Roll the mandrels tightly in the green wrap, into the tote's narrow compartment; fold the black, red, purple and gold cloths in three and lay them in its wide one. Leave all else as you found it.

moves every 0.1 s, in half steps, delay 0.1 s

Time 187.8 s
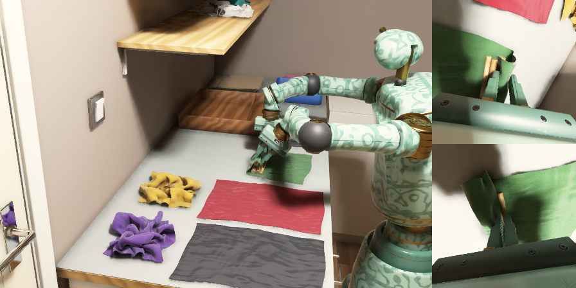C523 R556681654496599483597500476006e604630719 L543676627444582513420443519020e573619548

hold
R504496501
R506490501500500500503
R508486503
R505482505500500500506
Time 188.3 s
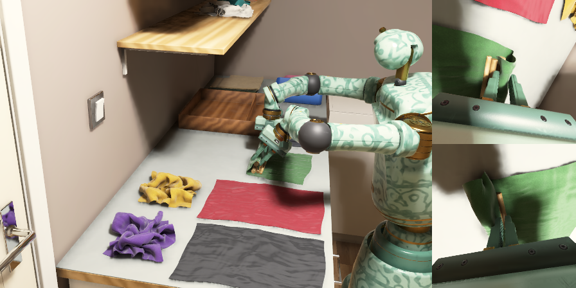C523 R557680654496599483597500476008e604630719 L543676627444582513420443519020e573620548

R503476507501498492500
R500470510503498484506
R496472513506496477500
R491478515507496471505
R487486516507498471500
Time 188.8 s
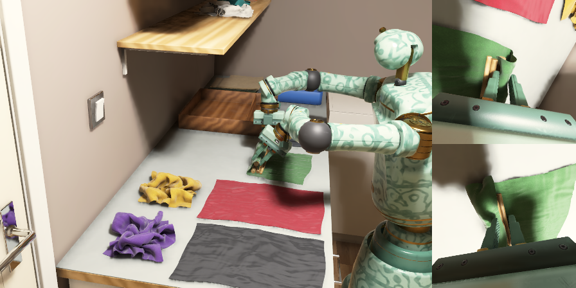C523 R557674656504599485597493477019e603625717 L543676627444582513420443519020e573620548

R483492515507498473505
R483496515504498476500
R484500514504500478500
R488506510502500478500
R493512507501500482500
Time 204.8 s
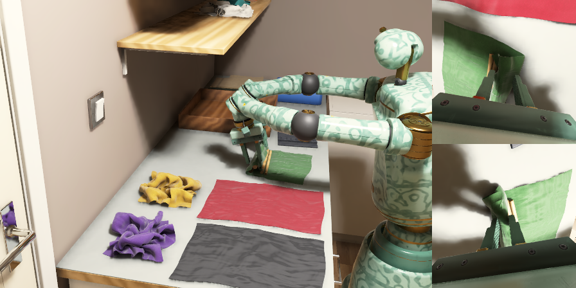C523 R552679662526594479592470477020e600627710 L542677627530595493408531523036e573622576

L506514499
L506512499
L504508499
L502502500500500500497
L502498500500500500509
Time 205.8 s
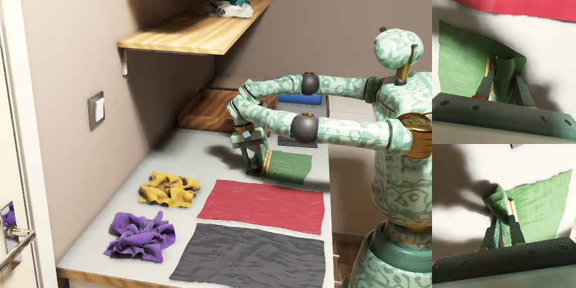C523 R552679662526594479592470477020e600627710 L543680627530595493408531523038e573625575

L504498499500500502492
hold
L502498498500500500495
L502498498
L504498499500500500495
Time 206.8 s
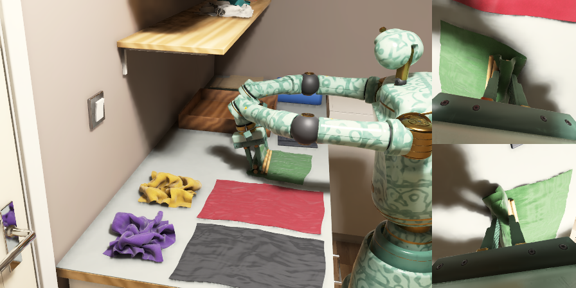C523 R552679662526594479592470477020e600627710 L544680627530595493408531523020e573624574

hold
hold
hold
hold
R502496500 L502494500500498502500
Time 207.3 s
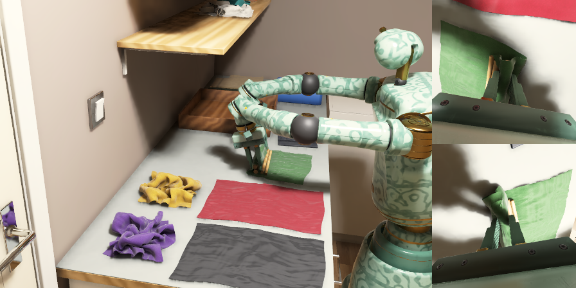C523 R552679662526594479592470477020e600627710 L544680627530595493408531523020e572624573

R502492500500498502500 L502488500499498504500
R502490498501498504500 L500484500501498504500
R502490498501500506500 L500484500501498506500
R502492498501500508500 L500486500503498509500
R504492501503498509500 L502488500503498509500
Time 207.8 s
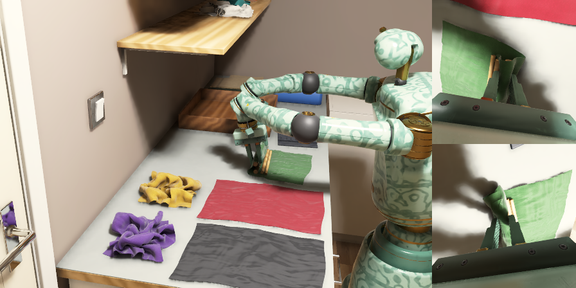C523 R552677662523595480594473478020e600627711 L544677627526596493406527522020e572622572

R506496499502498511500 L504494501502498511500
R509498497504500513500 L506498499502498512500
R512500498504500515500 L508498499504500515500
R515500496503500517500 L512498498505500517500
R517502497505500519500 L514500498507500519500
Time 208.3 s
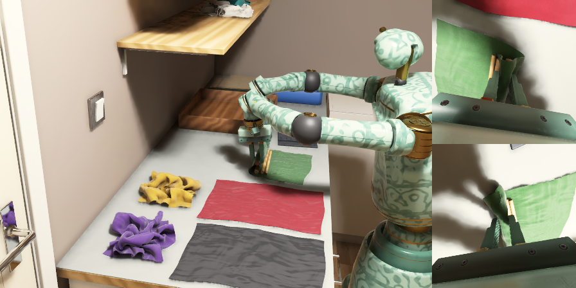C523 R554676661511598483596485477020e603626716 L545676626515599496404515523020e572621566

R517502497505500521500 L516500499507500521500
R517502497505500519500 L517500497505498519500
R517502497505500519500 L516500499505498519500
R515504496505500519500 L516502499505500519500
R515506496505500519500e513498518 L518504499505500519500e502494474
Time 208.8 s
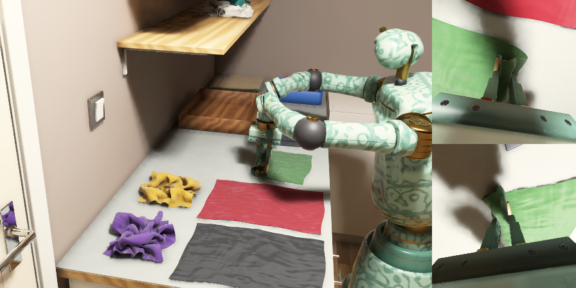C523 R558677661493599487597504477020e607627723 L549677626496600501403496523020e572621556

R515508496505500521500 L519506497505498519500
R515506496505498521500 L521506497505498521500
R514508498505498519500 L518508499505498519500
R512510498503498519500 L516508499505498517500
R511508498502498514500 L514508498504498513500
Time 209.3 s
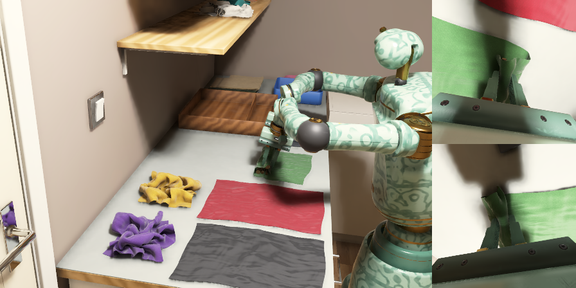C523 R562679660475596491595523479020e610628728 L553679625477597504405477521020e573620550

R509504497502500511500 L512504500505498509500
R505502497 L508502499503500505500
R500500498500500502500
L502500500500500500500
hold
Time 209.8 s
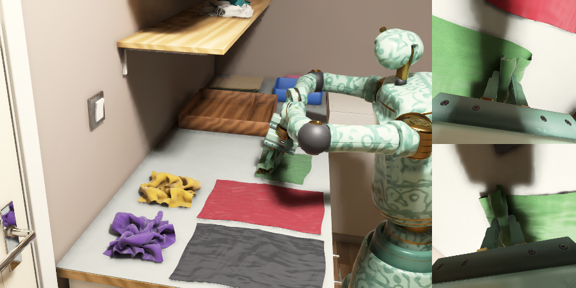C523 R564681660469595492594529481020e611629729 L555680624471596506406470519020e573621548

hold
R500498498
R500498498501502504500 L502498502501502504500
R498496498504502515500 L500496502502502512500
R496496497504504523500 L500494502505504521500
R496496497505504529500 L500494502506504527500
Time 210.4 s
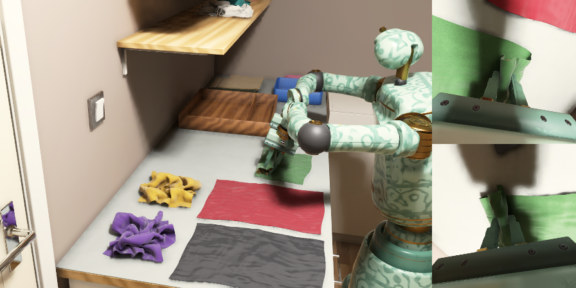C523 R564680660465593493592534481020e611629730 L555680625467594507408466519020e573621548

R498496498507504532500 L502496502506504527500
R498496498505502529500 L503498505506504525500
R498498498504502527500 L504498503506504523500
R498498498504502525500 L504498503506504523500
R498498498504502523500 L504500503505504521500
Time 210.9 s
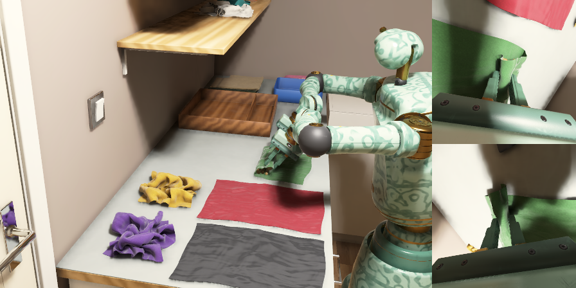C523 R563680660443582499581556482020e612632730 L554679625445583512419444518020e573622547

R498496498503502519500 L504500503503502517500
R498498498500502512500 L504500503502502511500
R498498498
R498496498499500504500
hold
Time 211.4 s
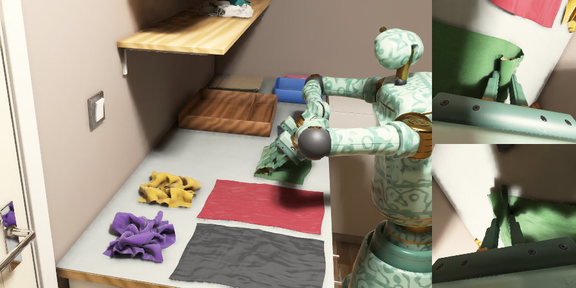C523 R564680660433574502573567483020e612634730 L554679625435574515428433516020e573624547

hold
hold
hold
R494492499 L499494504500504502500
R490486500499502504500 L495490503499504504500
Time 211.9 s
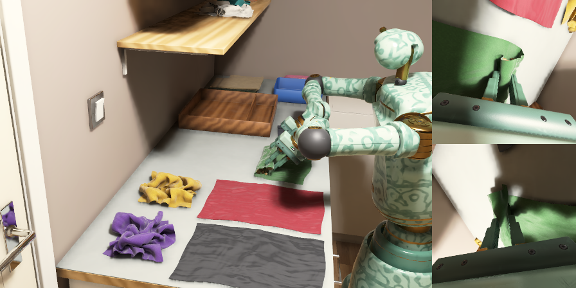C523 R564680660432573502572567483020e612634730 L554679625435574515428433516020e573624547

R488482500499502506500 L491488503499504504500
R486484500499502508500 L489490502499504504500
R484490501 L489494504
R484494501499502506500 L491500505500502502500
R486498502 L493504503500502502500
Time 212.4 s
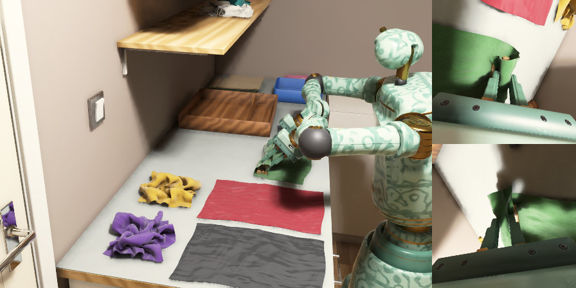C523 R561678660429571502570570483020e611633730 L551676625432572516430430517020e574624546

R490500500499500504500 L496506501
R496500499 L502508500498504500500
R502504498 L508508501
R507506497 L514510500
R509506495 L516512499
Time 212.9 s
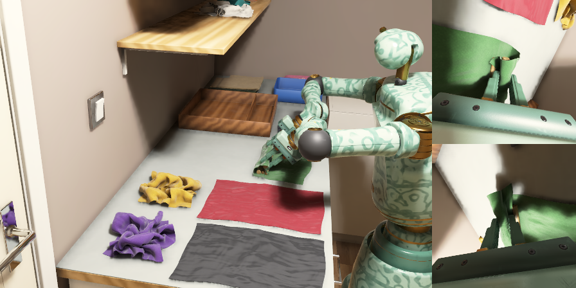C523 R560679660428570502569571483020e612635730 L550678626431571517431429516020e574625546

R509504495 L514510498
R507502497498502500500 L514508498498502498500
R507504497498502498500 L512508500497502495500
R504506499498502498500 L510508500
R504504499496502497500 L508506501497504495500
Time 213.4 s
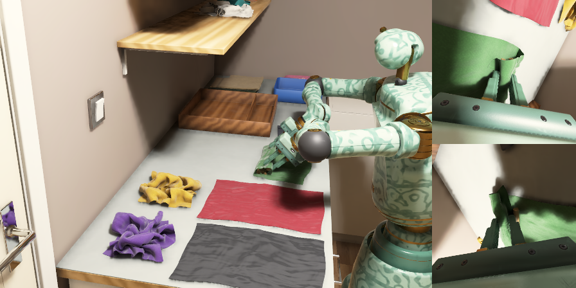C523 R563680660429570503569570484020e612636729 L553680625432571516430430516020e574626546

R502502498497502495500 L508506499497504495500
hold
L506502501
hold
hold
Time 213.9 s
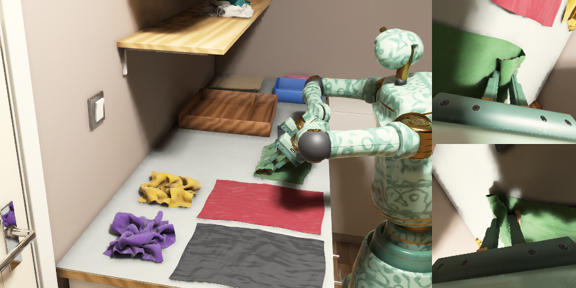C523 R563681660431572502571568483020e612636730 L553680625433573516429431517020e573626546

hold
R498490498 L504494501
R498484498 L504490501
R498482500 L506488499498502498500
R498484500499500504500 L506490499
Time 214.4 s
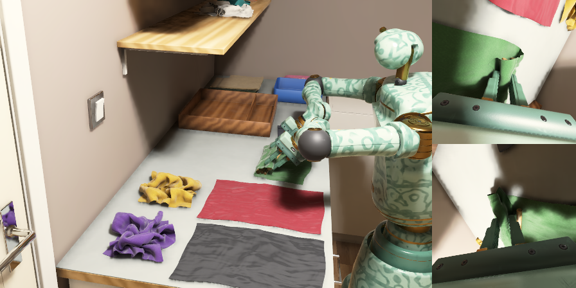C523 R564680660431572502571568483020e611635730 L553679625433573516429431517020e574625546

R502488498 L510494500496504497500
R509492497 L516498499
R515494496498504502500 L521500497
R517494495 L523502496
R515496494 L523504496
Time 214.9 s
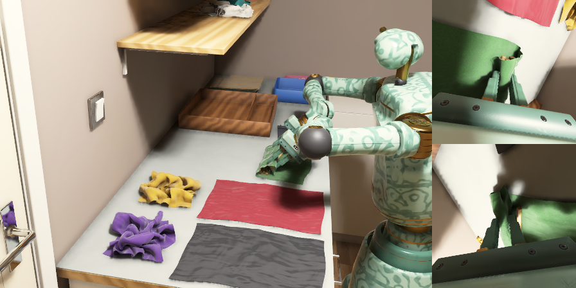C523 R566678659431572502571569482020e611634730 L556677624434573516429432518020e574623546

R513496496 L519504497
R511496498 L518504499
R509496497 L516504499
R507498497 L514506498
R504498499 L512506498
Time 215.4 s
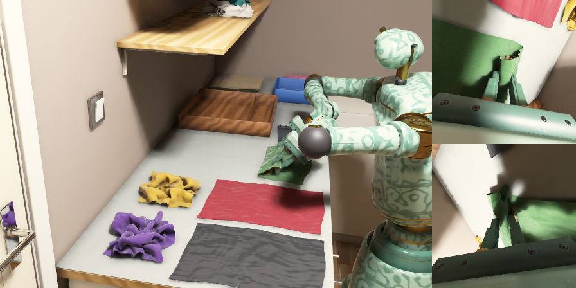C523 R570678658431572502571569482020e611634729 L560678623434573516429432518020e573623547

hold
hold
hold
hold
R496490499499502504500 L504498501498504500500
R496486499499502506500 L504492501498504502500
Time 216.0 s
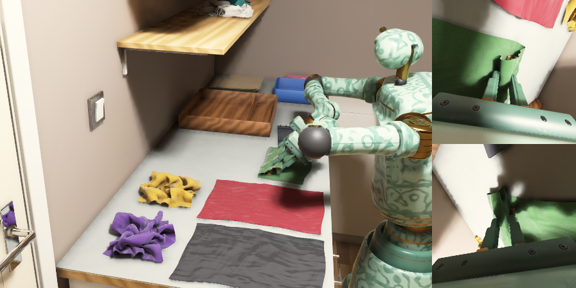C523 R571679658431572502571568483020e611634729 L561678623434573516429432517020e573623547

R498484500501502506500 L506488501497504504500
R498482502501502508500 L506486501497502504500
R498484500 L506488501499502504500
R498486500499502508500 L506490499499504506500
R500490498501504508500 L508494499
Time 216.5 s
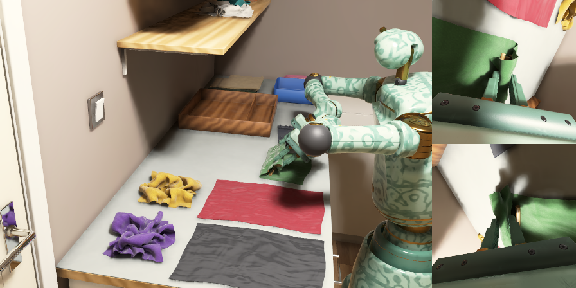C523 R571676658428570503568571483020e610633728 L561675623431571517431429517020e573621547

R504492499501504508500 L510496500497504504500
R508492499501504508500 L512498500499506506500
R511492498501504508500 L514498498
R509494497501504506500 L512500498497504504500
R507496497499504504500e492492489 L510500500498506502500
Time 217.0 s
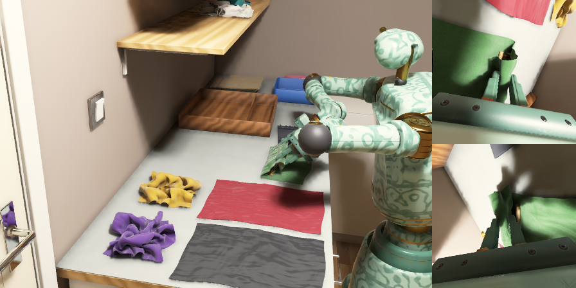C523 R574675658424565505564575483020e609633727 L563673623428567519435426517020e573621547

R502496498499504504500 L508502499
hold
R498496500 L504502501498502500500
hold
hold
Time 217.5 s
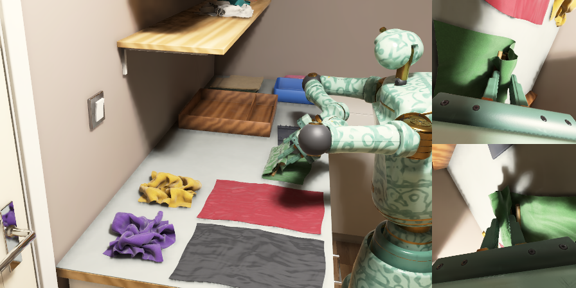C523 R575675658424564506563576482020e608632725 L564673623428566520437425518020e573621547

hold
hold
hold
hold
hold
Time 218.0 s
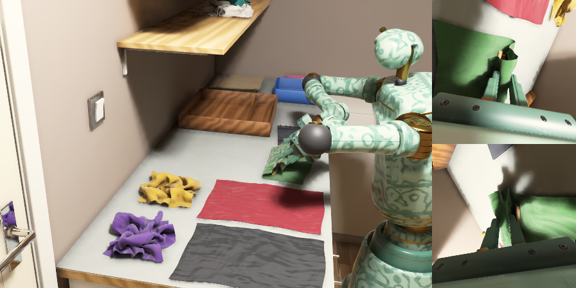C523 R575675658424564506563576482020e608632725 L564673623427566520437425518020e573621547

hold
hold
hold
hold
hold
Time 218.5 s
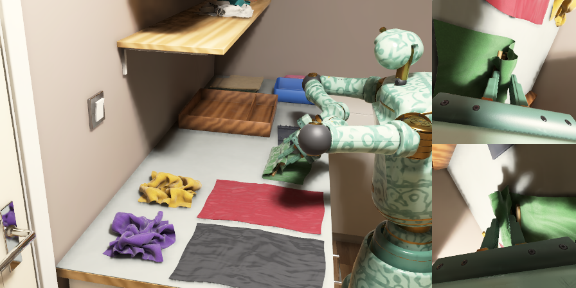C523 R575675658424564506563576482020e608632725 L564673623427566520437425518020e573621547

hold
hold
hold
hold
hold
